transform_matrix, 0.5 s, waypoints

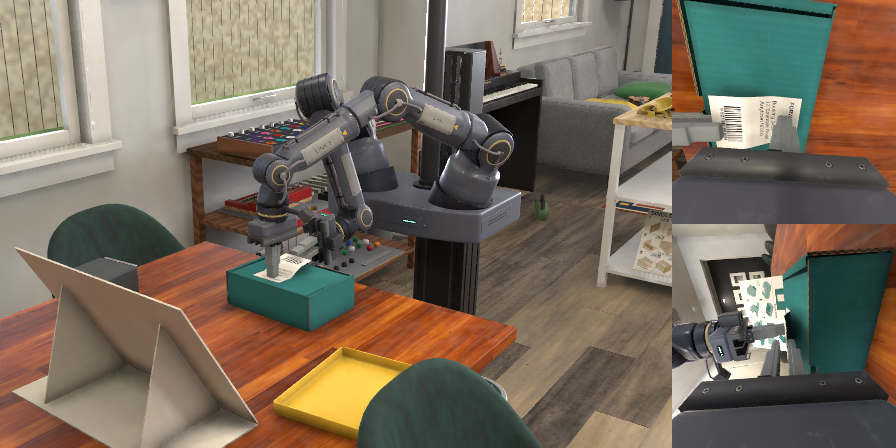R 519 -26 103, 99 -3 -14, -14 1 -99, 10. L 605 -27 91, 3 0 -100, 100 -3 3, 0. Base. Camera 1845 1018 734, -78 -55 -31, -58 82 0
right matrix: -0.031 -0.141 0.990 0.519 -1.000 0.005 -0.030 -0.026 -0.001 -0.990 -0.141 0.103; gripper: 0.010
left matrix: 0.029 0.999 0.033 0.605 1.000 -0.029 -0.001 -0.027 0.000 0.033 -0.999 0.091; gripper: 0.000
base: 0.000 0.000 0.000

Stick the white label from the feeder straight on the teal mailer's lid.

right matrix: -0.029 -0.173 0.984 0.462 -1.000 0.004 -0.029 -0.038 0.001 -0.985 -0.173 0.111
left matrix: 0.029 0.999 0.032 0.604 1.000 -0.029 0.000 -0.027 0.001 0.032 -0.999 0.085
